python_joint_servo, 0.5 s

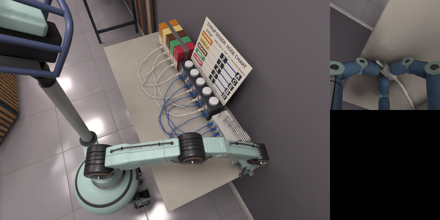R joints 20 67 48 3 57 -112, 655 -238 5, 7 -1 -100, 0 100 -1, 17, tips 0 -17 130, 15 8 131, -14 6 130. Torso joints 316. Base. Camera 157 -292 1086, 20 45 -87, 91 -41 -1
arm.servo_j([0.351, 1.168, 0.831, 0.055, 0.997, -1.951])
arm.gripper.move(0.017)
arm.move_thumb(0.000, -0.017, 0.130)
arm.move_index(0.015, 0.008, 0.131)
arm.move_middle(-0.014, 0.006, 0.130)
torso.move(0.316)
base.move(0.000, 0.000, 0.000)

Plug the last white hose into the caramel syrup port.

arm.servo_j([0.350, 1.157, 0.865, 0.032, 1.004, -1.883])
arm.gripper.move(0.022)
arm.move_thumb(0.000, -0.021, 0.131)
arm.move_index(0.018, 0.010, 0.131)
arm.move_middle(-0.017, 0.008, 0.131)
